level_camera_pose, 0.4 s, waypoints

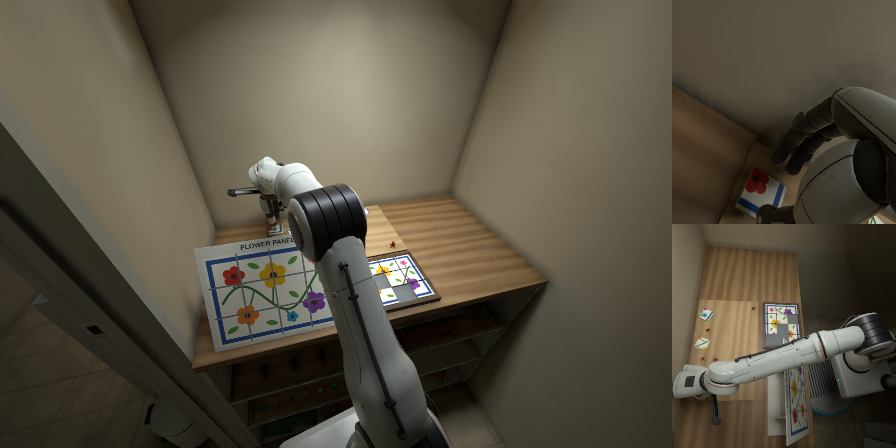R -241 597 780, 0 100 0, -18 0 98, 46, tips 22 32 177, 34 100 178, 9 100 178, -14 57 93, -30 55 85. Base. Camera 1517, 0 62 78, 100 0 0
R440649445500600500482500598046t500500500i500500500m500500500r500500500l500500500 B500500500

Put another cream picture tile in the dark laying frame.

R440650445500600500482500598046
